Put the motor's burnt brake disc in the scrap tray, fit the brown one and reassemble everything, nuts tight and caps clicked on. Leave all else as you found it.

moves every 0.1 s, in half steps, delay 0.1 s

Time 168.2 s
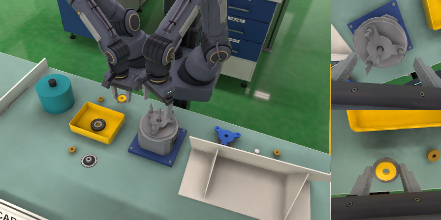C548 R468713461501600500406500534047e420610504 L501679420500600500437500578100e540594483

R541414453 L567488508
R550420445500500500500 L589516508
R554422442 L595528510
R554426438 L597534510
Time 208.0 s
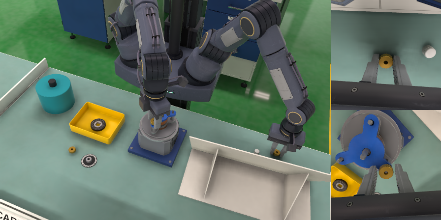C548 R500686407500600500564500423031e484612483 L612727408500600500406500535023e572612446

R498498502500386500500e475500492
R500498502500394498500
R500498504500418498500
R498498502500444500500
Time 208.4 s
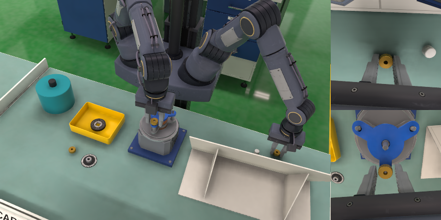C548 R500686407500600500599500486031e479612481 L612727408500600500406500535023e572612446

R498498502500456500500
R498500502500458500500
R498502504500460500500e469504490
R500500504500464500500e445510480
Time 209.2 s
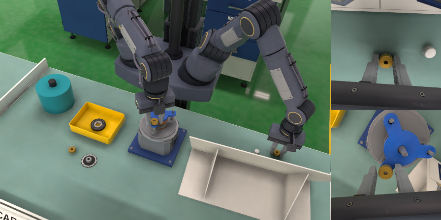C548 R500687407500600501592500539031e460617474 L612727408500600500406500535023e572612446

R500498504500472500500e437554460
R500500504500472500500e439568456
R502500504500472500500e443586452
R498498500498480498500e459576459
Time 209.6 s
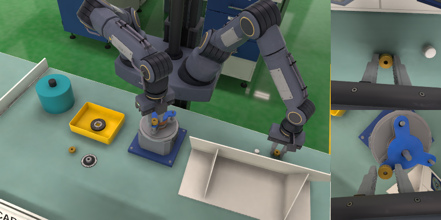C548 R500687407499600501582500557031e447630465 L612727408500600500406500535023e572612446

R498496500
hold
R502496504500500500469
hold
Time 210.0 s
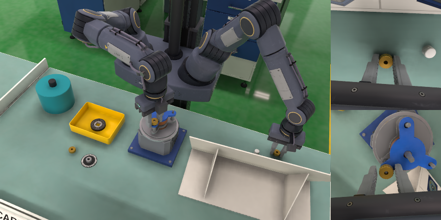C548 R500686407500600500580500560031e445635463 L612727408500600500406500535023e572612446

hold
hold
hold
hold
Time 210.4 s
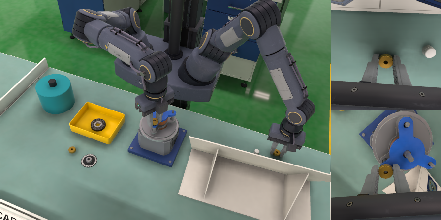C548 R500686407500600500580500560024e445635463 L612727408500600500406500535023e572612446

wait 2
R498500502500546500500
R500500502500592500500e506492504
R500500502500612500500
R498500502500614500500
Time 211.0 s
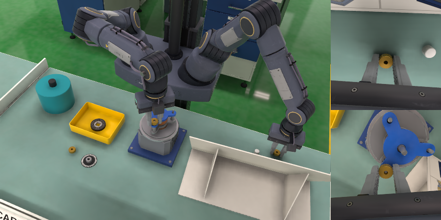C548 R500686407500600500599500512024e446633464 L612727408500600500406500535023e572612446

R498500504500618500500
R498498504500618500500e508488505
R500498504500614500500
R500498502500614500500
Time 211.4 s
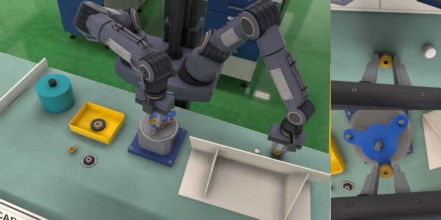C548 R500686407500600500575500434024e447630466 L612727408500600500406500535023e572612446

R500498502500616500500
R498498502500618500500
R498498504500618500500e512486505
R498498504500614500500
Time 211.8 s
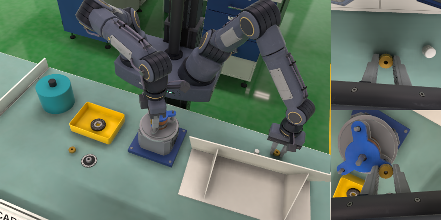C548 R500686407500600500501500400024e450626468 L612727408500600500406500535023e572612446

R498498504500614500500
R500498504500614500500
R500498504502616500500
R500498504502614500500e514490505
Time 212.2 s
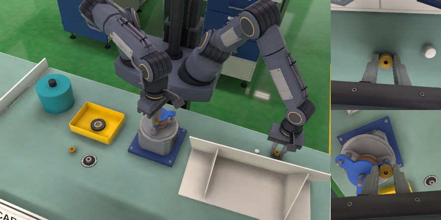C548 R500686407500600500426500432024e453622470 L612727408500600500406500535023e572612446

R500498504500616500500
R498498504500616500500
R500498504500616500500
R500498504500614500500
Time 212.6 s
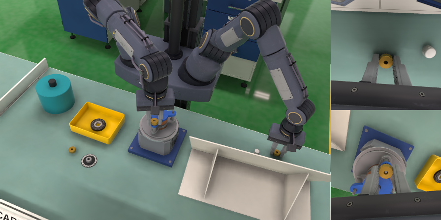C548 R500686407500600500400500510024e457619472 L612727408500600500406500535023e572612446

R500498504500614500500e516492507
R500498504500614500500
R500498504500614500500
R500498504500616500500
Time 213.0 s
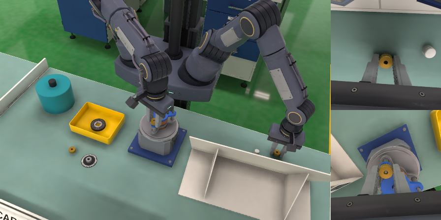C548 R500686407500600500440500580024e461616474 L612727408500600500406500535023e572612446

R500498504500616500500
R500498504500618500500
R500498504500614500500e518494507
R500498504500614500500
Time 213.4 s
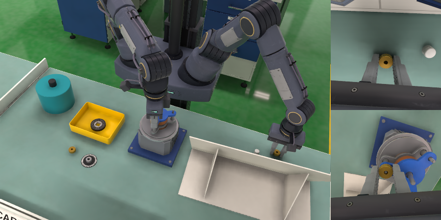C548 R500686407500600500519500598024e465614477 L612727408500600500406500535023e572612446

R500498504500616500500
R500498504500612500500
R500498502500586500500
R500498504500560500500e528498506
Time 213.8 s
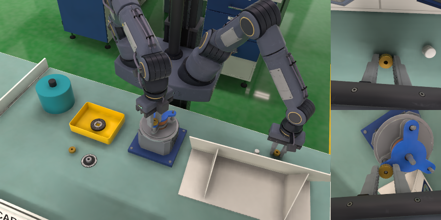C548 R500686407500600500581500559024e470613478 L612727408500600500406500535023e572612446

R498500504500546500500e559496516
R498500506500542500500e592498524
R498500504500542502500e608510523
R500498504500534502500e591518516
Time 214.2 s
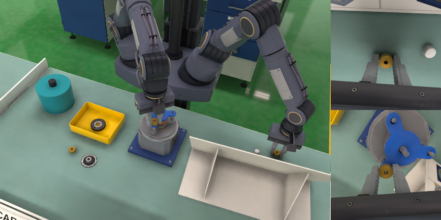C548 R500686407501600500595499531023e486612483 L612727408500600500406500535023e572612446

R500498502500520502500
hold
hold
hold
R500498502500502500510
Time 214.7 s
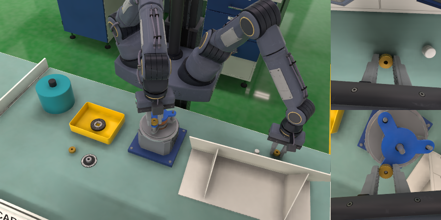C548 R500686407500600500597500524023e492614484 L612727408500600500406500535023e572612446

hold
hold
R498498504
hold
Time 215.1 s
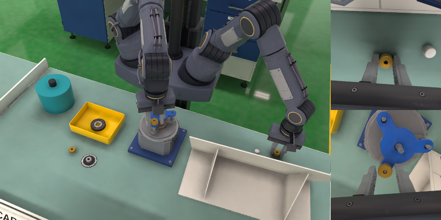C548 R500686407500600501597500523033e492614484 L612727408500600500406500535023e572612446

hold
hold
R498486502
R498470502e504500504
R498454502e504498506
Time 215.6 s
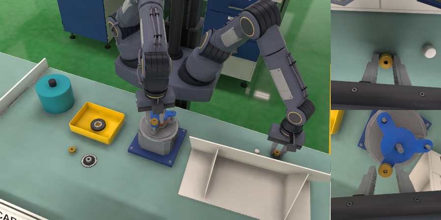C548 R500684407500600501597500523033e492614484 L612727408500600500406500535023e572612446

R494450502498494500503e498496504
R460468501500466500500e476490500
R424492499500432500500
R400518499500414500500
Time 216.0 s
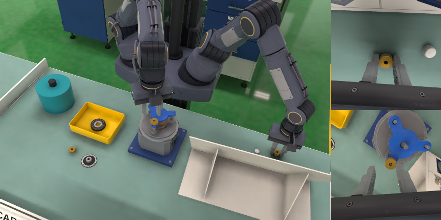C548 R492677407500600500589500546036e487611485 L612727408500600500406500535023e572612446

R396530499500412498500
R392536501500412500500
R390538499500412500500
R394540499500412500500
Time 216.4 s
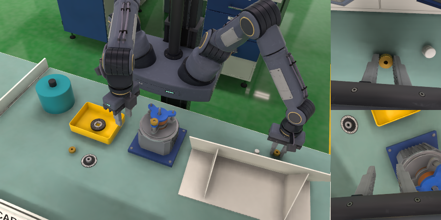C548 R470685406500600500545500589036e473609483 L612727408500600500406500535023e572612446

R394544499500410500500
R396548501500410500500
R400548499498412500500
R402552499498412500500
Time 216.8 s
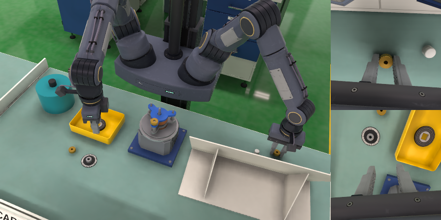C548 R448695405500600500481500598036e458612480 L612727408500600500406500535023e572612446

R406556500500412500500
R414560500500412500500
R432558501500414500500
R454550501500412500500
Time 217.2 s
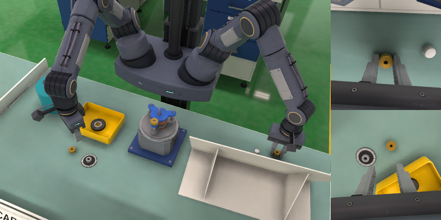C548 R431707405500600500427500569036e445618476 L612727408500600500406500535023e572612446

R472542502500416500500
R488522501498446500500
R496508502
hold
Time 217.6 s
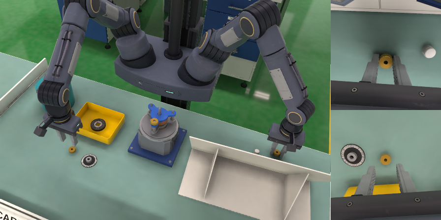C548 R427713405500600500406500534036e440621475 L612727408500600500406500535023e572612446

hold
R500520502
R500544502
R500558502
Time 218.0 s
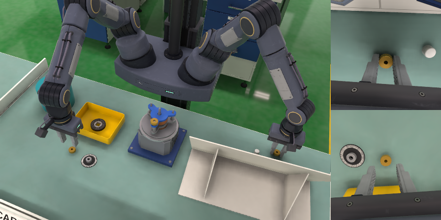C548 R427718405500600500406500535036e440622474 L612727408500600500406500535023e572612446

R500554502
R500538502500500500500
R498522502
R498508502
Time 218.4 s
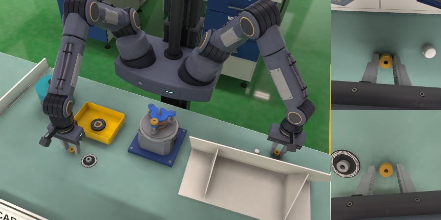C548 R427726405500600500406500535036e439626471 L612727408500600500406500535023e572612446

hold
R500498502
R500498502500500500464
hold
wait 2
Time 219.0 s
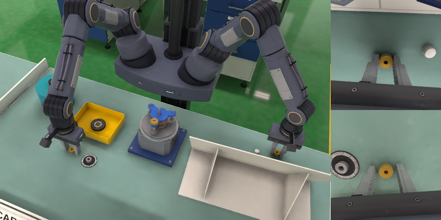C548 R427727405500600500406500535026e439626470 L612727408500600500406500535023e572612446

hold
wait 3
R498490502
R498480502
R500466502
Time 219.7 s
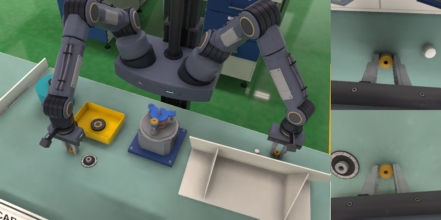C548 R427725405500600500406500535024e439626471 L612727408500600500406500535023e572612446

R504456504500492500500
R516440507500456500500
R533432512500416500500
R549432519500396500500
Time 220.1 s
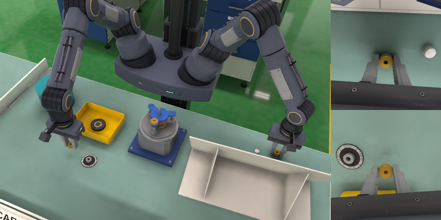C548 R430715405500600500401500514024e439620476 L612727408500600500406500535023e572612446

R558440522500392500500
R566444524500390500500
R568446524502390500500
R568450526502392500500
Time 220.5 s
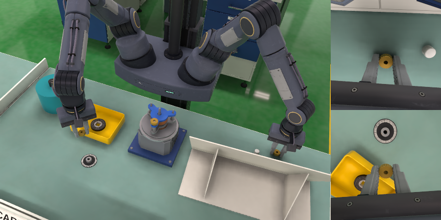C548 R442703409500600500420499440024e439614483 L612727408500600500406500535023e572612446

R572452525500390498500
R572456525500394498500
R572456525500392500500
R572458525500392500500
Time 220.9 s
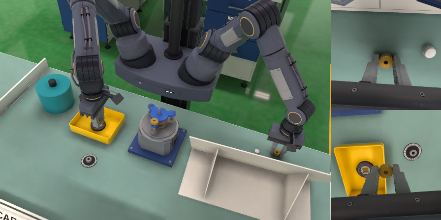C548 R457693414500600500485500401024e439610487 L612727408500600500406500535023e572612446

R574458527500390500500
R574460527500392500500
R576460527500392500500
R576462527500390500500
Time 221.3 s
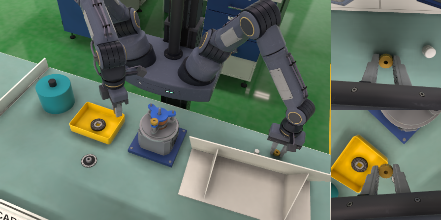C548 R473685419500600500560500420024e440609489 L612727408500600500406500535023e572612446

R576464527502390498500
R576468527502390498500
R572472525500394500500
R560482522498392500500
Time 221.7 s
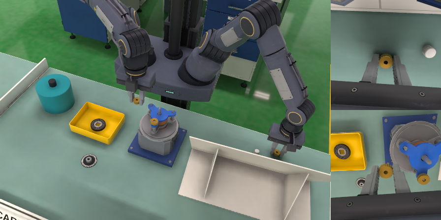C548 R489678424500600500599500487024e443609486 L612727408500600500406500535023e572612446

R543494517500398498500
R521500511502434498500
hold
R500498502
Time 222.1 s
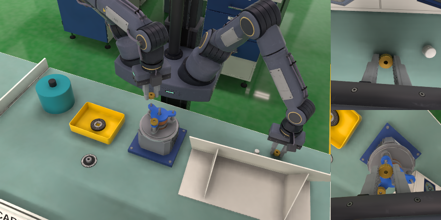C548 R496677427500600501590500543024e443611484 L612727408500600500406500535023e572612446

hold
hold
R498504502
R498510502
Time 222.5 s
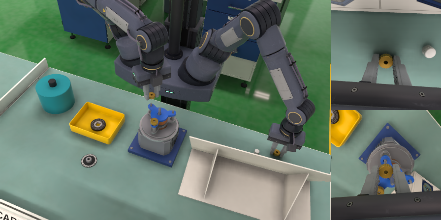C548 R497677427500600501590499543024e443611484 L612727408500600500406500535023e572612446

R498516502
R498520504
R498520504
R500520502
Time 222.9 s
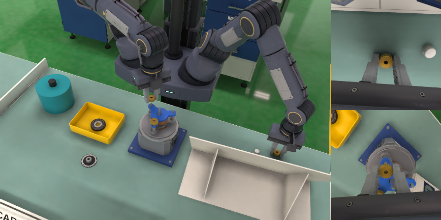C548 R496681427500600501590499543024e442612483 L612727408500600500406500535023e572612446

R500518502
R498518502
R498516502498500500500
R498512504
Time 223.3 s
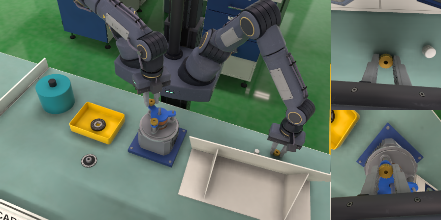C548 R496685427500600500590500543024e442613482 L612727408500600500406500535023e572612446

hold
R500504504
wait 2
R500504504500546500500
R500504504500592500500
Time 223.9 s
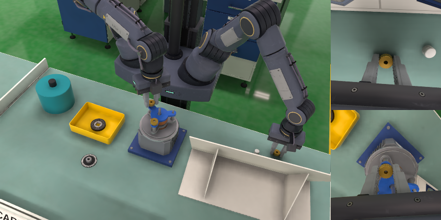C548 R496685427500600500595500533024e443612482 L612727408500600500406500535023e572612446

R500504504500614500500
R500504504500614500500
R500504504500616500500
R500504504502618500500
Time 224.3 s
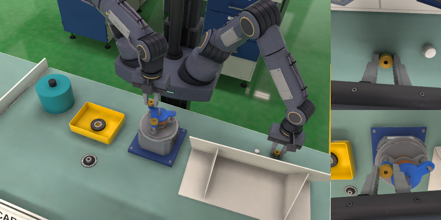C548 R496685427500600500588500453024e447609486 L612727408500600500406500535023e572612446

R500504504502618500500
R500504504500618500500
R500504504500616500500
R500504504500616500500
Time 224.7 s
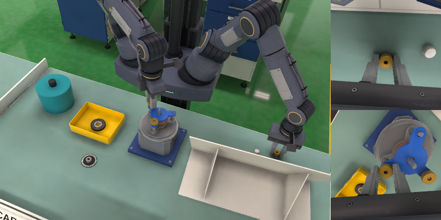C548 R496685427500600500523500403024e453605489 L612727408500600500406500535023e572612446

R500504502500616500500
R500504502500616500500
R500504502500616500500
R500504502500616500500
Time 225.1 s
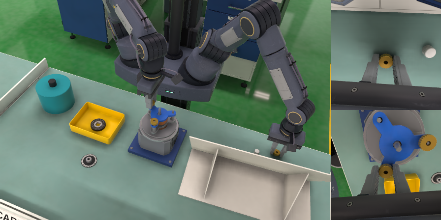C548 R496685427500600500444500417024e458603491 L612727408500600500406500535023e572612446

R500504502500620500500
R500504502500620500500e537492512
R500504502500616500500
R500504502500616500500
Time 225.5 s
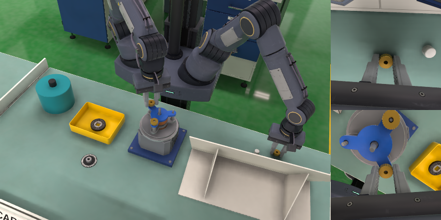C548 R496685427500600500401500486024e465601494 L612727408500600500406500535023e572612446

R500504502500618500500
R500504502500616500500
R500504502500618500500
R500504502500618500500
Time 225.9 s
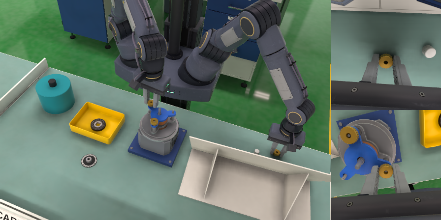C548 R496686427500600500423500564024e471601496 L612727408500600500406500535023e572612446

R500504502500618500500
R500504502500616500500
R500504502500618500500
R500504502500618500500
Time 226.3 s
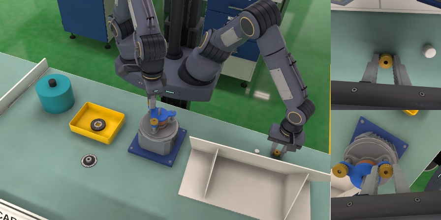C548 R496686427500600500497500600024e478600498 L612727408500600500406500535023e572612446

R500504502500616500500
R500504502500618500500
R500504502500618500500e549510511
R500504502500610500510
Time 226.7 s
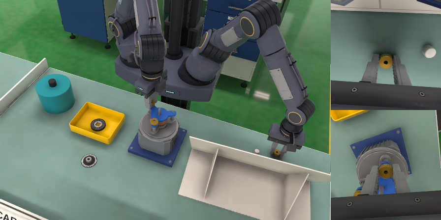C548 R496686427500600500572500570024e486602500 L612727408500600500406500535023e572612446

R500502502500572500507
R500502504500528500500
R500502504500506500500
R498498502500494500500
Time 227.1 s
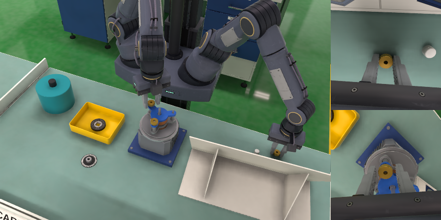C548 R497686427500600500590500543034e490603501 L612727408500600500406500535023e572612446

R498498502500456500500
R498498502500414500500
R498498504500390500500
R498498502498388500500
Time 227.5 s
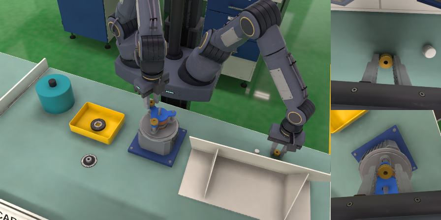C548 R496686427500600501557500582031e485601500 L612727408500600500406500535023e572612446

R500498502500390498500
R500500502500386498500
R498498502500386500500
R498498504500390500500
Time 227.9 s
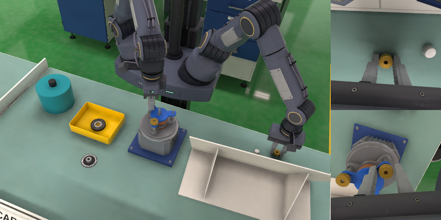C548 R496686427500600500480500598031e477600498 L612727408500600500406500535023e572612446

R500498504500388500500
R500500502500388500500
R498500502500388500500
R498498502500388498500
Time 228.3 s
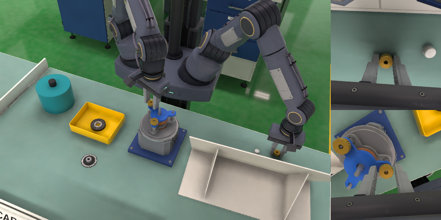C548 R497686427500600500415500553031e470601496 L612727408500600500406500535023e572612446

R498498502500388498500
R498498502500388500500
R500500504500390500500
R500500504500388500500
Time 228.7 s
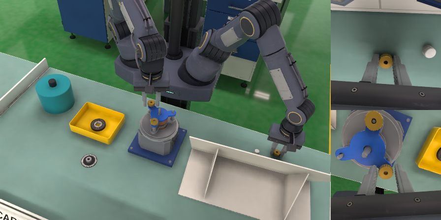C548 R497686427500600500403500475031e463602493 L612727408500600500406500535023e572612446

R498500502500388500500
R498498502500388500500
R500498502500390500500
R500498502500390500500
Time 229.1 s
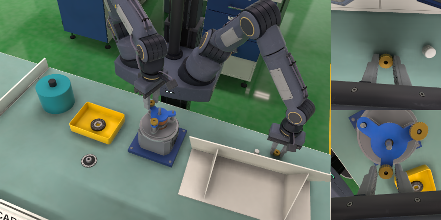C548 R497686427500600500452500412031e457604490 L612727408500600500406500535023e572612446

R498500502500388500500
R498500504500388498500
R498498504500388498500
R498498502498388500500
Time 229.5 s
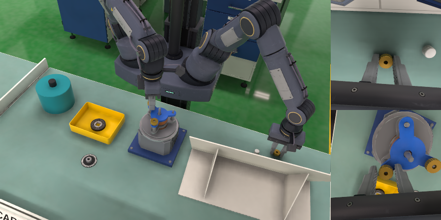C548 R497686427500600501530501404031e452606488 L612727408500600500406500535023e572612446

R500498502498386500500
R500500502500390500500
R498500502500390500500e483514487
R498500502500396500500
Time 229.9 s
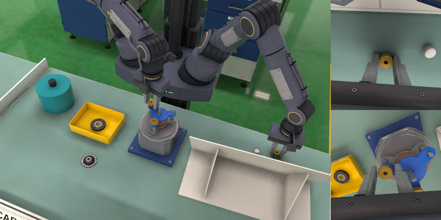C548 R497686427500600500590500456031e447609485 L612727408500600500406500535023e572612446

R498498504500432500500
hold
hold
R500500502500500500469
